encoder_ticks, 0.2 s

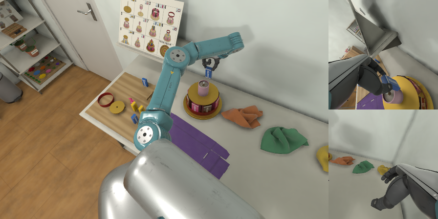R joints 52 43 -30 115 68 -80 38, 481 -147 293, -14 40 -90, 94 33 0, 63, tips 15 8 124, 21 85 125, 4 86 125. L joints 116 60 -124 60 76 -102 123, 446 626 270, 0 0 -100, 61 -79 0, 16, tips 16 -24 124, 15 -66 125, 7 -45 63. Torso joints 339. Base. Camera 75 -25 990, 8 56 -83, 94 -31 -12
2635,2534,1701,3361,2823,1135,2486,63,15,8,124,21,85,125,4,86,125,3362,2728,639,2735,2918,890,3453,16,16,-24,124,15,-66,125,7,-45,63,339,0,0,2048

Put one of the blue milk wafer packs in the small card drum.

2635,2533,1701,3360,2823,1135,2485,63,15,8,124,21,85,125,4,85,125,3314,2702,640,2686,2930,905,3420,1,16,-35,122,16,-56,123,7,-45,63,339,0,0,2048
